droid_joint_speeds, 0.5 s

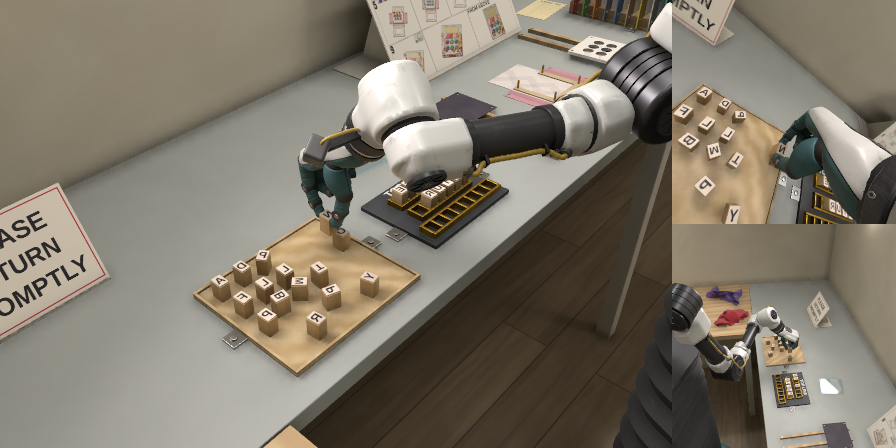R joints 14 10 80 -25 -82 71, 468 -397 73, 1 0 -100, 32 -95 0, 6, tips 15 31 124, 15 62 125, 7 44 69, -10 40 61, -21 40 56. Torso joints 456. Base. Camera 737 274 604, -31 -74 -60, -91 41 -3

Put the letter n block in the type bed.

[-0.76, 0.32, 0.80, 0.29, -0.09, 0.11, 1.00, 0.000, 0.000, 0.000, 0.000, 0.000, 0.000, 0.000, 0.000, -0.009, 0.000, 0.002, -0.005, -0.001, 0.001, -0.004, 0.000, 0.000, 0.000, 0.000]
